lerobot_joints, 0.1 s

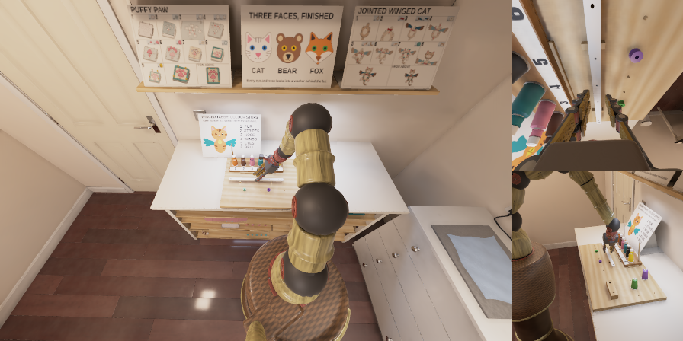R joints 32 24 41 87 52 43 46, 570 -165 939, 26 46 -85, -86 51 1, 32. Torso joints 328. Base. Camera 42 150 1812, 52 -30 -80, -50 -87 0
{"j1.pos": 32.2, "j2.pos": 24.2, "j3.pos": 40.8, "j4.pos": 86.5, "j5.pos": 51.6, "j6.pos": 42.5, "j7.pos": 45.6, "grip.pos": 24, "t1.pos": 328.0, "forward.pos": 0.0, "left.pos": 0.0, "turn_left.pos": 0.0}

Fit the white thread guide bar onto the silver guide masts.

{"j1.pos": 32.1, "j2.pos": 25.2, "j3.pos": 41.4, "j4.pos": 85.9, "j5.pos": 52.6, "j6.pos": 41.8, "j7.pos": 44.4, "grip.pos": 24, "t1.pos": 328.0, "forward.pos": 0.1, "left.pos": -0.1, "turn_left.pos": 0.0}
